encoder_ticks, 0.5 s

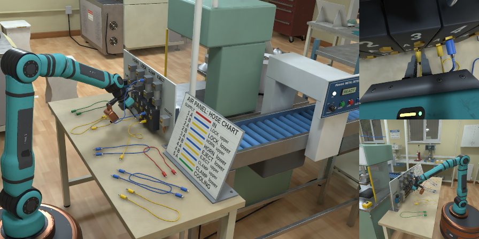R joints -8 4 114 -33 43 -137, 742 10 63, 43 -32 -84, -29 -93 21, 12. Camera -533 -1411 984, 68 59 -44, 68 -73 5
1959,2091,3347,1667,2535,490,12

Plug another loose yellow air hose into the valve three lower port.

1963,2100,3340,1661,2525,493,0
